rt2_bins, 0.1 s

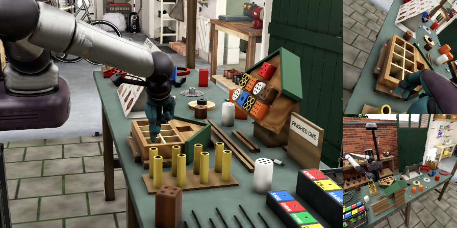R 377 -98 144, 0 0 -100, 26 96 0, 48, tips 15 15 125, 24 78 126, 6 79 125, -10 40 66, -22 39 59. Base. Camera 158 -1192 561, 23 92 -31, 97 -23 2

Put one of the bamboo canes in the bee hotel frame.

0 128 128 127 128 128 128 145 128 132 128 128 123 128 128 124 128 128 128 128 128 128 128 128 128 128
